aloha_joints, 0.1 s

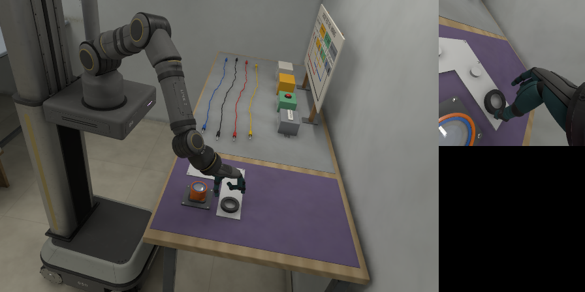R joints 21 52 -18 88 -91 -44 59, 561 -206 60, 16 0 -99, 93 34 15, 43, tips 12 1 105, 13 77 105, 6 37 63. Torso joints 577. Base. Camera 603 -883 701, -11 80 -58, 97 23 13
[0.363, 0.901, -0.309, 1.534, -1.592, -0.766, 1.037, 0.53, 0.012, 0.001, 0.105, 0.013, 0.077, 0.105, 0.006, 0.037, 0.063, 0.577, 0.000, 0.000, 0.000]

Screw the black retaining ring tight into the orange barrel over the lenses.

[0.349, 1.091, -0.384, 1.195, -1.892, -0.980, 1.242, 0.53, 0.012, 0.001, 0.105, 0.013, 0.078, 0.105, 0.006, 0.036, 0.062, 0.577, 0.000, 0.000, 0.000]
